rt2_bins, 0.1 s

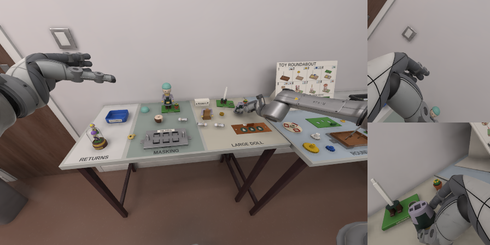R 752 -442 45, 62 53 -57, 64 -76 0, 19, tips 14 24 134, 17 71 135, 7 47 73, -11 44 64. L 485 156 377, 68 -71 -17, -73 -67 -12, 104, tips 9 10 133, 25 -112 135, 7 -113 135, -11 -113 131. Base. Camera 139 -12 464, 77 -10 -62, -13 -99 0

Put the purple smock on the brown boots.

0 137 129 138 128 128 128 243 128 128 128 128 128 128 128 128 127 128 128 127 128 128 128 128 128 128 0 128 128 128 128 128 128 128 128 128 128 128 128 128 128 128
